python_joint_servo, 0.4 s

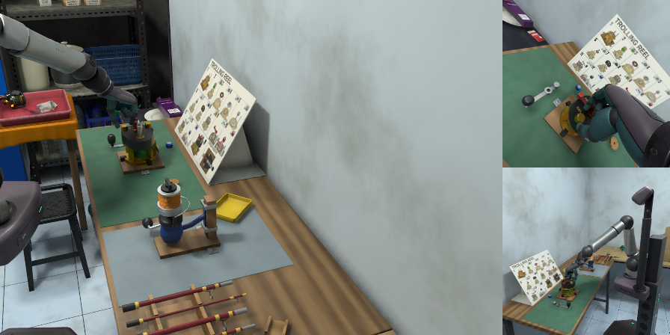R joints -68 17 -6 104 -31 29 51, 325 439 137, 0 0 -100, 81 58 0, 17, tips 15 24 124, 15 70 126, 6 43 74, -10 40 66, -22 39 60. Torso joints 575. Base. Camera 639 -1053 794, 5 88 -48, 100 -5 3
arm.servo_j([-1.189, 0.293, -0.097, 1.813, -0.549, 0.513, 0.891])
arm.gripper.move(0.017)
arm.move_thumb(0.015, 0.024, 0.124)
arm.move_index(0.015, 0.070, 0.126)
arm.move_middle(0.006, 0.043, 0.074)
arm.move_ring(-0.010, 0.040, 0.066)
arm.move_little(-0.022, 0.039, 0.060)
torso.move(0.575)
base.move(0.000, 0.000, 0.000)

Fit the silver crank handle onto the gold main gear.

arm.servo_j([-1.416, 0.476, -0.153, 1.628, -0.651, 0.702, 1.283])
arm.gripper.move(0.021)
arm.move_thumb(0.015, 0.019, 0.124)
arm.move_index(0.015, 0.074, 0.126)
arm.move_middle(0.007, 0.043, 0.074)
arm.move_little(-0.021, 0.039, 0.059)
